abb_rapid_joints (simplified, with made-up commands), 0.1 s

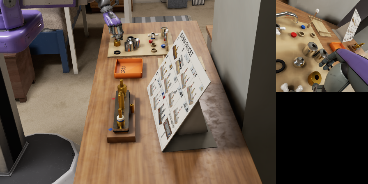R joints -45 78 43 -38 -83 101, 495 288 59, 0 -1 -100, 65 -76 1, 46, tips 15 17 122, 24 78 123, 6 78 123, -8 32 78, -18 32 70. Torso joints 708. Camera 832 -1480 824, -11 84 -53, 99 11 -4
MoveAbsJ [-45.2,78.1,42.6,-37.6,-83.4,100.7], v10, fine, tool0;
g_MoveTo 45.5;
Set_thumb [15.0,17.5,121.6];
Set_index [24.0,77.8,122.7];
Set_middle [6.1,78.1,122.6];
Set_ring [-8.4,31.8,78.5];
Set_little [-17.9,31.8,70.4];
Set_torso [707.6];

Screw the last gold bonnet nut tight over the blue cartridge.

MoveAbsJ [-45.1,77.9,42.5,-37.3,-83.1,100.8], v20, fine, tool0;
Set_thumb [15.1,17.6,121.7];
Set_index [23.8,78.7,122.7];
Set_middle [6.0,78.2,122.6];
Set_ring [-8.4,31.7,78.0];
Set_little [-17.7,32.0,71.0];
